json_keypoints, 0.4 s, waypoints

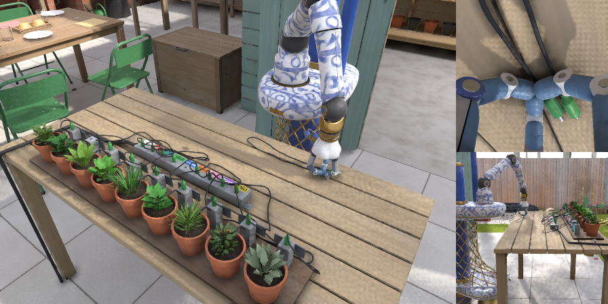R 368 306 0, 0 1 -100, -65 76 1, 0, tips 0 -5 133, 10 5 129, -4 5 133. Base. Camera 1261 596 736, -64 -50 -58, -60 80 -1
{"arm": {"points": [368.5, 305.3, 120.2, 374.9, 298.7, 0.1, 362.0, 314.0, 0.3], "thumb": [0.0, -4.8, 132.8], "index": [10.1, 5.3, 129.0], "middle": [-3.6, 5.2, 133.2]}, "base": [0.0, 0.0, 0.000]}

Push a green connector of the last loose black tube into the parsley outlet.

{"arm": {"points": [369.1, 303.0, 147.6, 375.5, 296.4, 27.6, 362.6, 311.7, 27.7], "thumb": [0.0, 2.2, 128.8], "index": [6.8, 4.2, 127.2], "middle": [5.2, -2.9, 126.0]}, "base": [0.1, 0.0, 0.000]}
